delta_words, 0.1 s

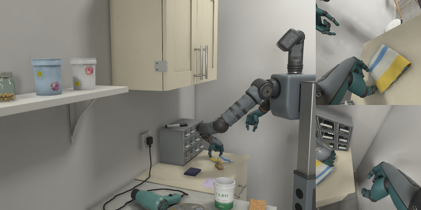R 569 448 1935, -16 98 -8, -46 0 89, 20, tips 15 23 124, 15 71 126, 6 43 75, -10 40 66, -21 39 60. L 343 600 1893, -5 95 32, -96 4 -27, 30, tips 15 -17 125, 15 -79 125, 6 -44 74, -10 -40 66, -22 -39 59. Camera 621, 0 15 99, 100 1 0

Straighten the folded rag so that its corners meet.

R close 1t500500500i500500499m500500500r500500500l500501499 L right 1 down 8 near 2 tipaway 0 open 1t500502500i500501500m500500500r500500500l500500500
